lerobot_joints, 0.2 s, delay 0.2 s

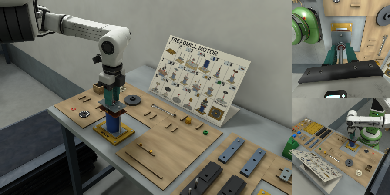R joints -63 75 106 128 -67 -90 12, 620 3 153, -1 7 -100, 98 18 0, 31. Torso joints 520. Base. Camera 112 -620 686, 63 56 -55, 68 -73 3
{"j1.pos": -63.2, "j2.pos": 75.3, "j3.pos": 106.1, "j4.pos": 127.7, "j5.pos": -67.5, "j6.pos": -90.5, "j7.pos": 12.3, "grip.pos": 33, "t1.pos": 519.8, "forward.pos": 0.0, "left.pos": 0.0, "turn_left.pos": 0.0}

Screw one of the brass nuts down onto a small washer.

{"j1.pos": -63.2, "j2.pos": 75.6, "j3.pos": 105.6, "j4.pos": 128.1, "j5.pos": -68.1, "j6.pos": -90.8, "j7.pos": 12.1, "grip.pos": 42, "t1.pos": 520.0, "forward.pos": 0.1, "left.pos": 0.1, "turn_left.pos": 0.0}
